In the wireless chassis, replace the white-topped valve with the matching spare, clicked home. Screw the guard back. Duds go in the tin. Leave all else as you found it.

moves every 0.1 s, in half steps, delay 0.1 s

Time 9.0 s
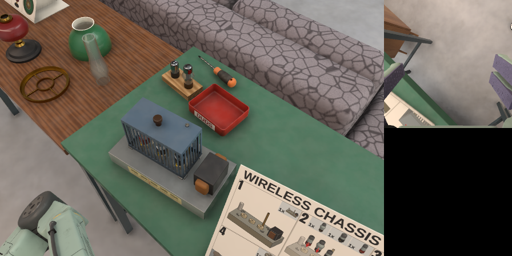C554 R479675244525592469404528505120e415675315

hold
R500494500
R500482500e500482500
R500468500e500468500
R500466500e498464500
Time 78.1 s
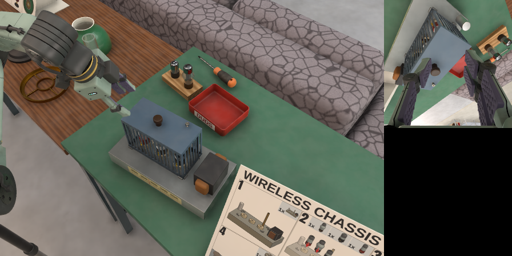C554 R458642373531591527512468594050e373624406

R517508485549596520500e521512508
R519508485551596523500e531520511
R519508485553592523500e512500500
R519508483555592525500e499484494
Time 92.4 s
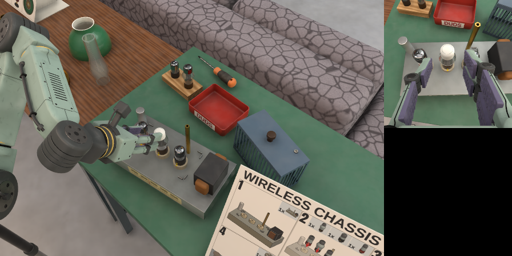C554 R469660361543571556579500439048e396622404

R517536529500516498500
R516530525500510498500
R517528521500506500500
R517524519
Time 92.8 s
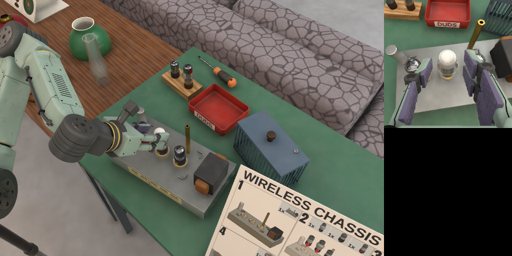C554 R473667366548571552574500432048e391630408

R515522517
R509514510
hold
hold
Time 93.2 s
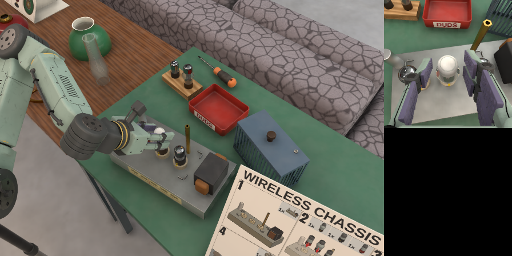C554 R475670368548571552573500432048e391632409

R500498500500500500460
R500500500500500500460
R500500500500500500460
R500500500500500500460
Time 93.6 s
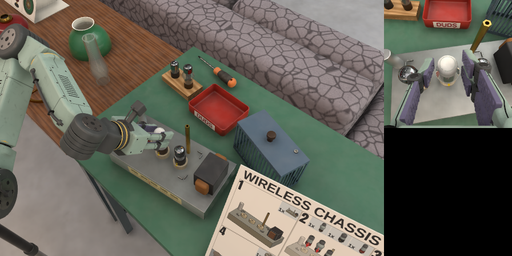C554 R475670368548571552573500432034e391632409

R500500500500500500466
hold
hold
hold
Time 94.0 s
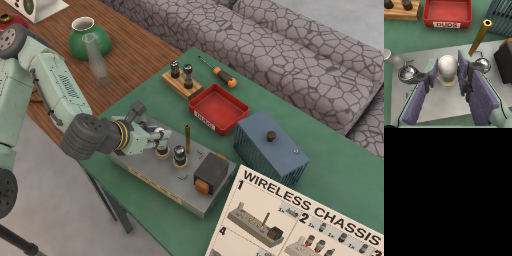C554 R475670368548571552574500432029e391632409

R500498500
R500492500
R500484500
R500476500
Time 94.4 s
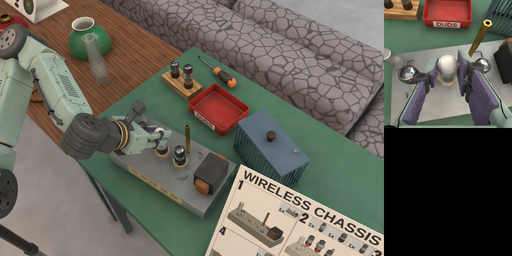C554 R475669368548571552573500432028e391632409

R498476498
R500482500
R500482500
Re494488497
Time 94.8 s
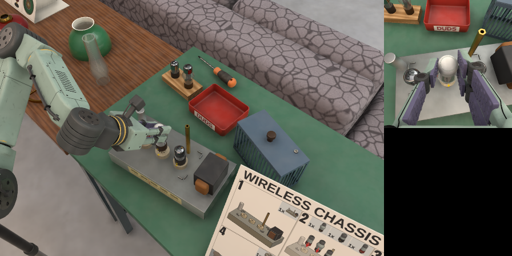C554 R475664368548571552573500432028e391631408

R500496500
hold
hold
hold
R500482500
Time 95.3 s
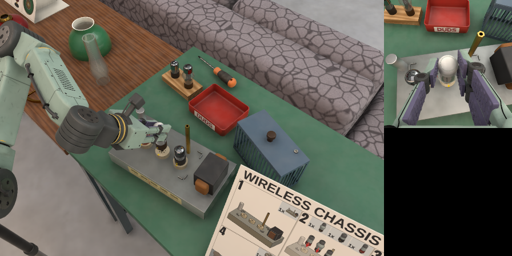C554 R475664368548571552573500432028e390629408

R500462502498500498500
R504446515491496494500
R511442534477488492500
R522462564456478487500e459536516
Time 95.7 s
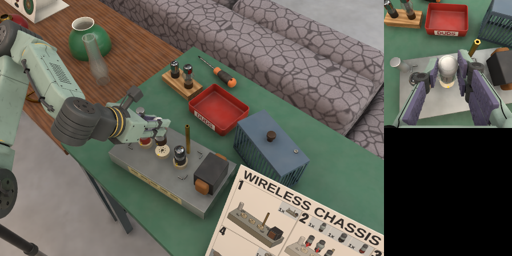C554 R475656370549572550575495434028e388630408

R536482587438468480500e446544518
R553496596434460481500e473546516
R571500589435454487500e518540511
R584506581440450492500e552528505
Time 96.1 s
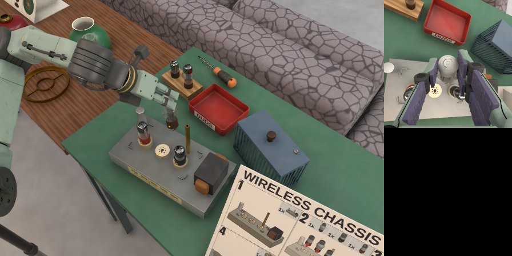C554 R484652387548583527585463463028e384639411

R587512577442446495500e563522500
R580526578440436492500
R570544578439428490500
R546566575440424484500
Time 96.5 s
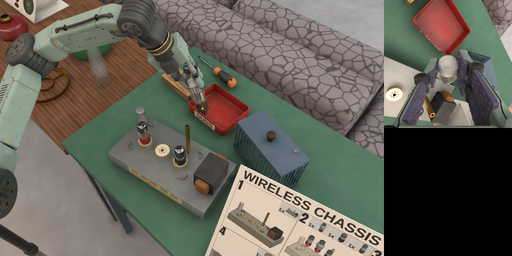C554 R500655404544589508588455518028e396645412

R525582571440418480500
R506586560444424481500
R498576546454440482500
R499558532465456488500
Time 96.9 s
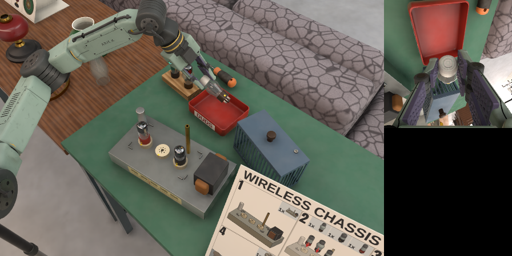C554 R505671417554584498556466575028e391664414

R499536520479472492500
R498516510490486496500
hold
hold
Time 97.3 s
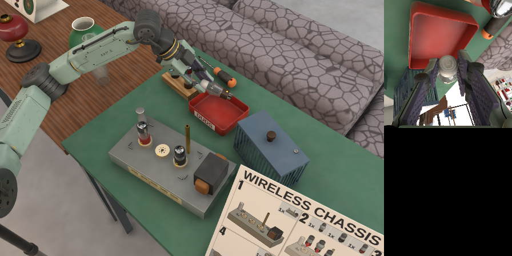C554 R505678421558581497540474588028e389669414

hold
R509512495500502500500
R518528491
R527542486500504500500
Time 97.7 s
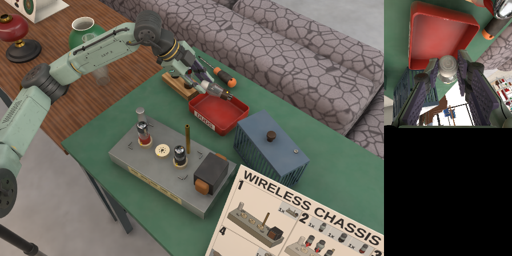C554 R506681420558581496541475588028e390671413

R527548484
R522554487
R513554492500502500500
R505546497e494522497
